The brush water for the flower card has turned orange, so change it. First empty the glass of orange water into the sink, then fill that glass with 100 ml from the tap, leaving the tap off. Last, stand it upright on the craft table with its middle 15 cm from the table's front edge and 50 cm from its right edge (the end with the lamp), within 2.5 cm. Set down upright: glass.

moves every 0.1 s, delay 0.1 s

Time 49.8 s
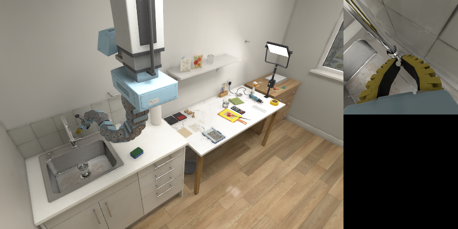C535 R300764566432573498498500600006e382726527

R492499518
hold
hold
hold
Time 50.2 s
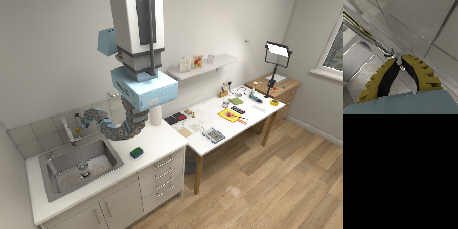C535 R299764568432573497497501600006e382725530

R496500513
R496500515
hold
hold
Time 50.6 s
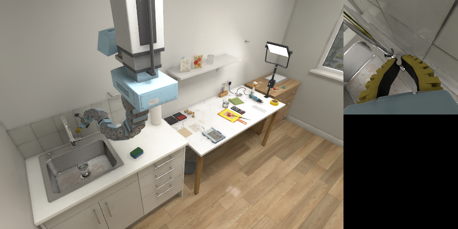C535 R299764568432573497497501600006e382725530

R496500516
R495500517
hold
R496499518
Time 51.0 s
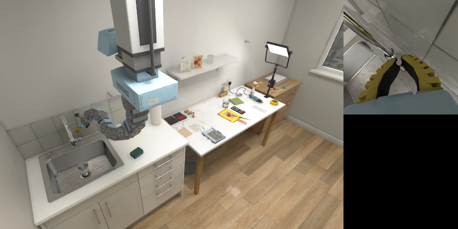C535 R299764568432573497497502600006e382725531

hold
hold
R495499519
R495499520
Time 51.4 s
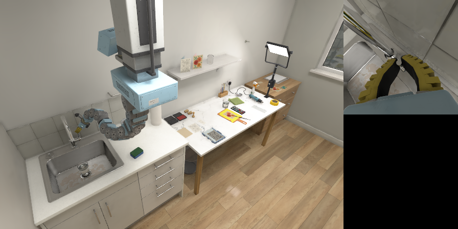C535 R299764568432573497497502600006e382725531

hold
hold
R497500511
R499500503
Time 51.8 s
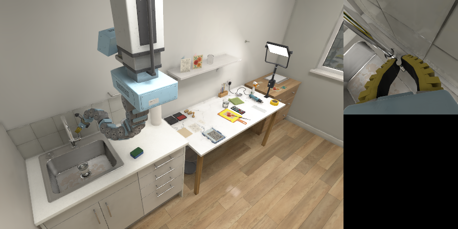C535 R299764568432573497497502600006e382725530

R499501502
R499502502
hold
hold
